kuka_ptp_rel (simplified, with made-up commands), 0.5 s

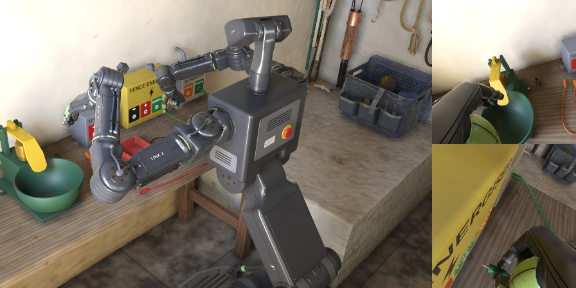R joints 87 19 -109 69 70 -87 151, 596 -180 56, 21 16 -96, -2 -98 -17, 0, tips 15 36 124, 16 56 125, 7 45 63, -10 42 56, -22 42 51. L joints 114 95 -80 131 86 -90 58, 352 371 322, 5 -17 -98, -94 -34 1, 96, tips 15 12 123, 21 -106 124, 4 -106 125, -13 -107 122, -28 -104 102. Torso joints 397. Base. Camera -812 1178 1181, 54 -64 -55, -73 -67 8

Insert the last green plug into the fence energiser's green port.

R: PTP_REL {A1 -0.68, A2 -2.35, A3 0.68, A4 -6.06, A5 0.44, A6 0.36, A7 -3.17}
R: GRIP(0.0)
